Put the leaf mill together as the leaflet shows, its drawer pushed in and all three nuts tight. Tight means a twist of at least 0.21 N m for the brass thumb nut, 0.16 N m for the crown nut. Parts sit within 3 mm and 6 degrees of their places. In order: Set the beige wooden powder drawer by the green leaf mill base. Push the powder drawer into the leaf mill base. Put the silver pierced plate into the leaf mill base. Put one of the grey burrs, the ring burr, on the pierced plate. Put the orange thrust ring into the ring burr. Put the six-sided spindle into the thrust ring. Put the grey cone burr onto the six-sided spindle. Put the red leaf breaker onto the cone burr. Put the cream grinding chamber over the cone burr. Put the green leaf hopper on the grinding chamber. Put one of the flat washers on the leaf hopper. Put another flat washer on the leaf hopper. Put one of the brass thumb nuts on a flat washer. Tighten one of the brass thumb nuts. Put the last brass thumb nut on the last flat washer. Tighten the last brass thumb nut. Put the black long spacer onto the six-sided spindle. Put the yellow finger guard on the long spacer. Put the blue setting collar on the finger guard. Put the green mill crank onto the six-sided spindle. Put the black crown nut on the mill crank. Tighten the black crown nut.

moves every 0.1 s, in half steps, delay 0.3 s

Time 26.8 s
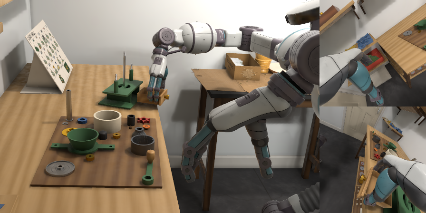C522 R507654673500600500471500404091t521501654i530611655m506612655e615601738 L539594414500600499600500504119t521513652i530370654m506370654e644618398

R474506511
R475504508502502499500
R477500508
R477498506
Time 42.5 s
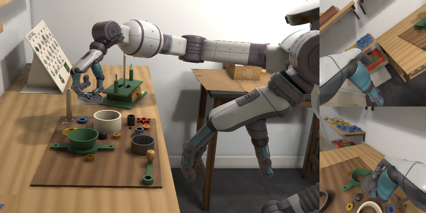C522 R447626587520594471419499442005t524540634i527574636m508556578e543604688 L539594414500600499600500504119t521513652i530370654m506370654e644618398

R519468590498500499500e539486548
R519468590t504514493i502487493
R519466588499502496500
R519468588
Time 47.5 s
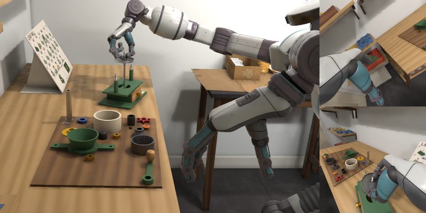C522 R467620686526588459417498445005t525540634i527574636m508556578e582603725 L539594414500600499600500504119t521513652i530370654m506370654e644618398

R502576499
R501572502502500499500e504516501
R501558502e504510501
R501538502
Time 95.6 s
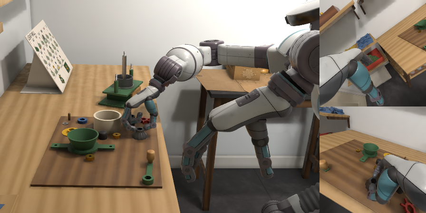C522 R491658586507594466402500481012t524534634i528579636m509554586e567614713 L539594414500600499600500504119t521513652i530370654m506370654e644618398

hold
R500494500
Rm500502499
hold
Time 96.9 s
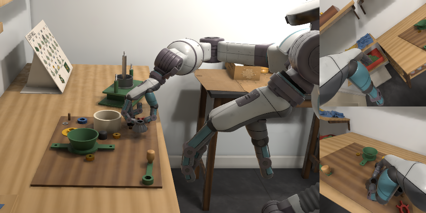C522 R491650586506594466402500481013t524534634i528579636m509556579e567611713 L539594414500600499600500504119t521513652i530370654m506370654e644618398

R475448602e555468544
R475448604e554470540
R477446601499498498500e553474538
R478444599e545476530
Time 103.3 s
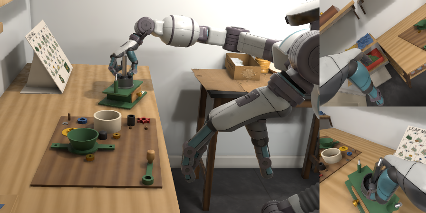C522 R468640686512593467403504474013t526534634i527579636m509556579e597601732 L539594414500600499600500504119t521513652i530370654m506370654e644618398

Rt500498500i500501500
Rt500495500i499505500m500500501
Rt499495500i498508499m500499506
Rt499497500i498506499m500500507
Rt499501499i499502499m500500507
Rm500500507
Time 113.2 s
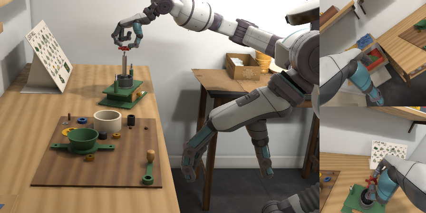C522 R468606686483593468405493530013t524534634i526579637m509556580e605593736 L539594414500600499600500504119t521513652i530370654m506370654e644618398

R500518500
R500520500499498498500
R500518500498498499500i503486492m500500499e507498502
R499516498e507496502
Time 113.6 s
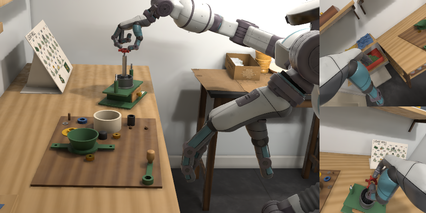C522 R468609686483593467405493530013t524534634i526579637m509556580e606594736 L539594414500600499600500504119t521513652i530370654m506370654e644618398

R500512500
R502512499
R500508500
R500506500
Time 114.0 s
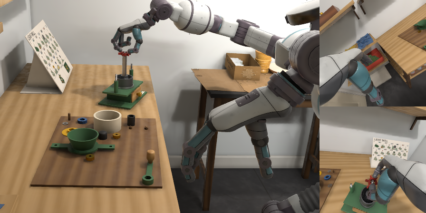C522 R468613686484593466405494530013t524534634i526579636m509556579e607594736 L539594414500600499600500504119t521513652i530370654m506370654e644618398

hold
hold
hold
R500522500501502498500
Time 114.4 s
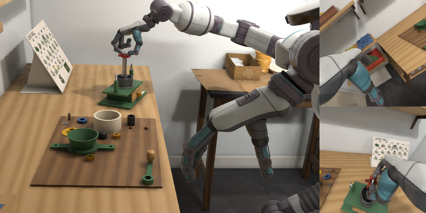C522 R468614686484593466405494530013t524534634i526579636m509556579e607594736 L539594414500600499600500504119t521513652i530370654m506370654e644618398

R500544500501504496500
R500562500500504494500
R500562500499504496500
R500566500499504498500
R500564500500506500500
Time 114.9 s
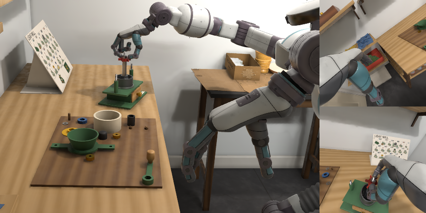C522 R468620686485593467405496531013t524534634i526579636m509556579e607595736 L539594414500600499600500504119t521513652i530370654m506370654e644618398

R502550499
R500530500
R500512500
hold
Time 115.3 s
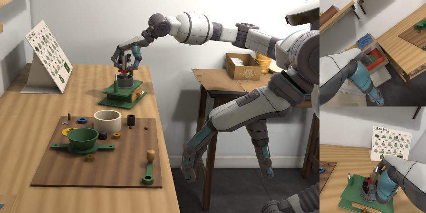C522 R468633686485593467406497534013t524534634i526579636m509556579e608597737 L539594414500600499600500504119t521513652i530370654m506370654e644618398

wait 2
Rt500506498i501493497
Rt499500500i500499500
Rt500499500i500501500
hold
Rt500498500i500502500
Rt500498500i500502500
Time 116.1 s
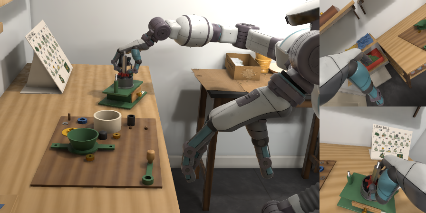C522 R468636686485593467406497534013t524534634i526579636m509556579e609598737 L539594414500600499600500504119t521513652i530370654m506370654e644618398

Rt500495500i499505500m500500501
Ri499507499m500499506
Rt500498499m500498509
Rm500498509
Rm500500507
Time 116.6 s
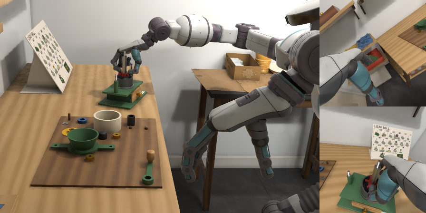C522 R468636686485593467406497534019t524530634i526583636m509556579e609598737 L539594414500600499600500504119t521513652i530370654m506370654e644618398

Rm500500505
hold
Rm500500502
hold
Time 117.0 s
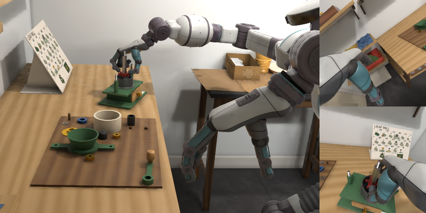C522 R468636686485593467406497534022t524529633i525587635m509554591e609598737 L539594414500600499600500504119t521513652i530370654m506370654e644618398

hold
R500474500
R500442500
R500408500e491480498
R501396498t500499500i499502500
R499392488t500495500i499505500
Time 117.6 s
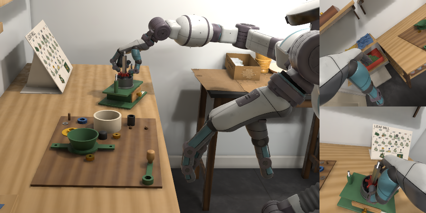C522 R468635686485593467406497534022t524529633i525587635m509554592e609598737 L539594414500600499600500504119t521513652i530370654m506370654e644618398

R497412472499498498500t499492506i498508505
R495460439499496498500t496490512i497508510
R491510409501496498500t496490516i497510516
R490542391501494498500t499491513i499509513e454508483
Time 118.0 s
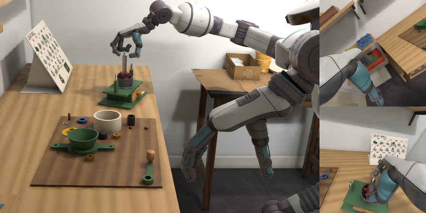C522 R468615685485593467406497535024t524527633i525589635m509554592e606594736 L539594414500600499600500504119t521513652i530370654m506370654e644618398

R490544389t502489508i499511508e454504481
R490538391500496500500t502490504i500510503e451508478
R490536389500494500500t502490501i500511501e443510473
R488540390499494498500t500488500i500510500e438512469
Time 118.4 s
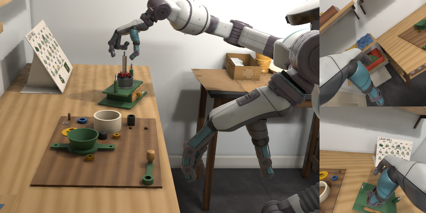C522 R467613669487593467405498532044t520514649i521603652m509554592e597594733 L539594414500600499600500504119t521513652i530370654m506370654e644618398

R488540390499494498500t500487500i500511500e438514467
R488536390500494500500t498488500i500510499e437514463
R490540391502496499500t499491499i501507498e433516457
R488538390500496500500e432516454
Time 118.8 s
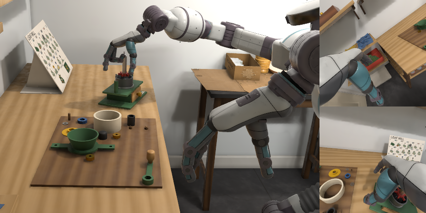C522 R465621647489594466404499529063t523502653i521617655m509554592e586596728 L539594414500600499600500504119t521513652i530370654m506370654e644618398

R488540390500496500500i500503499e434516451
R489546393499494498500e435518449
R491550401
R492552430500496500500
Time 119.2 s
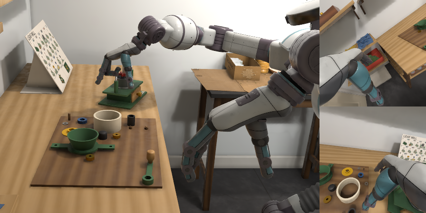C522 R462628625491594466403499526080t521489653i522624655m509554592e573599719 L539594414500600499600500504119t521513652i530370654m506370654e644618398

R496548460
R498530486
R501512498
hold
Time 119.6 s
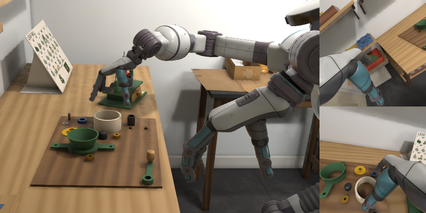C522 R461638605493594466403500522082t522488652i522626654m509554592e561604710 L539594414500600499600500504119t521513652i530370654m506370654e644618398

hold
hold
hold
R499526498
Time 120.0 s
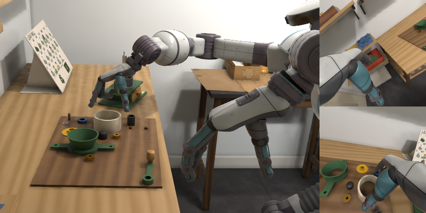C522 R461642604492594466402500522082t522488652i522626654m509554592e561606709 L539594414500600499600500504119t521513652i530370654m506370654e644618398

R499552498e501518498
R499562498e504518501
R498548501
R500528500
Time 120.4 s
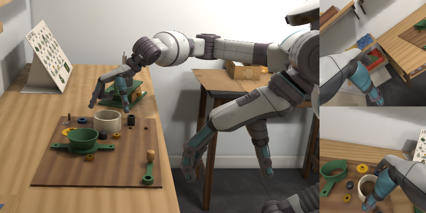C522 R461645603493594466402500522082t522488652i522626654m509554592e561606709 L539594414500600499600500504119t521513652i530370654m506370654e644618398

hold
hold
Rt500505501i500499500
Rt500509501
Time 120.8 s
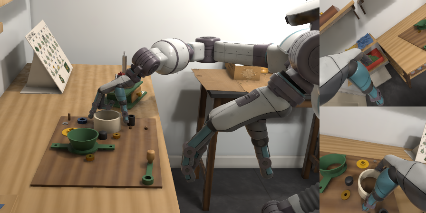C522 R460653603492594466402500522082t522488652i521626654m509554592e561610709 L539594414500600499600500504119t521513652i530370654m506370654e644618398

hold
Rt500506500
Rt500511502i500489502m500500499
Rt501524503i501475504m500500496
Rt501537502i502464503
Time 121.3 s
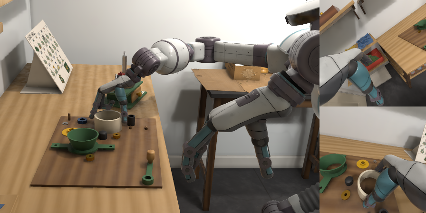C522 R460653603492594466402500522074t522494653i522623655m509554592e561610709 L539594414500600499600500504119t521513652i530370654m506370654e644618398

Rt501540502i501469502m500500496
Rt501541502i501472502m500500496
Rt501540502m500500496
Rt502540502m500500496
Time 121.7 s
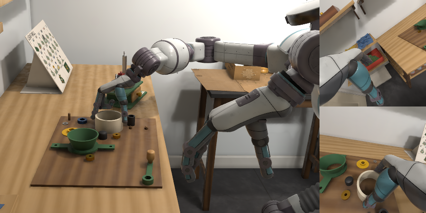C522 R460653603492594466402500522072t522493653i522616657m509554589e561610709 L539594414500600499600500504119t521513652i530370654m506370654e644618398

hold
Rt501520503i501487502m500500499
Rt499500500i500501500m500500502
Rt500499500
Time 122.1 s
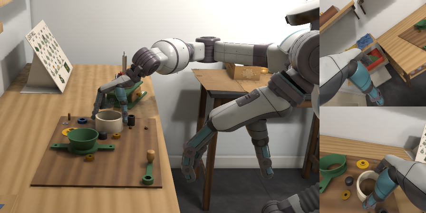C522 R460653603492594466402500522072t521492653i522615657m509554585e561610709 L539594414500600499600500504119t521513652i530370654m506370654e644618398

Ri500501500
Rt500499500i500501500
hold
Rt500497500i500504499
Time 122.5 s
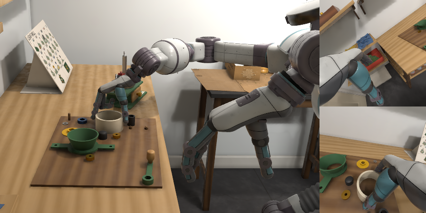C522 R460653603492594466402500522076t521489652i522617657m509554585e561610709 L539594414500600499600500504119t521513652i530370654m506370654e644618398

hold
Ri500502499
Rm500500501
Ri500504499m500500504
Rt500501501i499506499m500500505
Ri500506499m500500505
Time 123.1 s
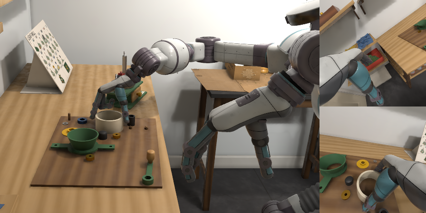C522 R460653603492594466402500522080t521486652i522620656m509554586e561610709 L539594414500600499600500504119t521513652i530370654m506370654e644618398

Ri500504499
Rm500500502
Rt501502501
Rt501502501
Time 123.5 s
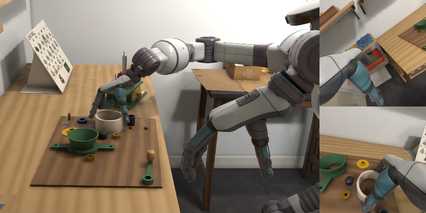C522 R460653603492594466402500522083t521486652i521625654m509554590e561610709 L539594414500600499600500504119t521513652i530370654m506370654e644618398

hold
hold
R500456500
R500420500t500502501
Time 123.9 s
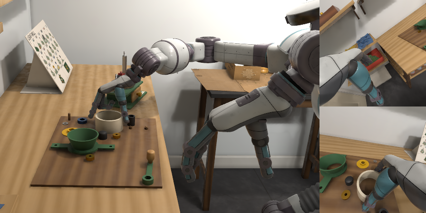C522 R460653603492594466402500522083t522487652i522627654m509554592e561610709 L539594414500600499600500504119t521513652i530370654m506370654e644618398

R500426500t500501500
R500472500
Rt500499500
hold
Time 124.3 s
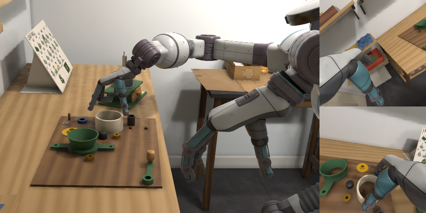C522 R460643603492594466402500522081t522489653i522627654m509554592e561607709 L539594414500600499600500504119t521513652i530370654m506370654e644618398

hold
R507516494e503500503
R512534491
R511546493
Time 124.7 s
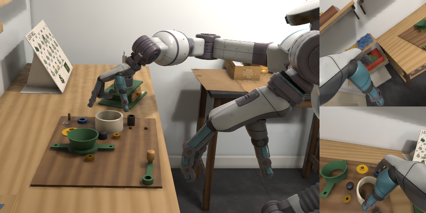C522 R460642603492594466402500522082t522488652i522627654m509554592e560606708 L538594414500600499600500504119t521513652i530370654m506370654e644618398

R504546499m500500501
R500538500
R500528500
R500514500
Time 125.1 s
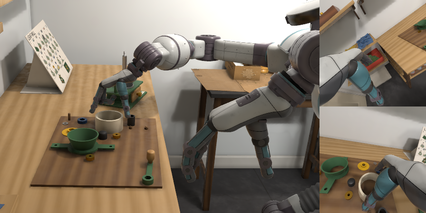C522 R462648602492594466402500522082t522488652i522627654m509554592e561608709 L539594414500600499600500504119t521513652i530370654m506370654e644618398

R500506500
hold
Rt500504501i500498501
Rt500508501i500499500
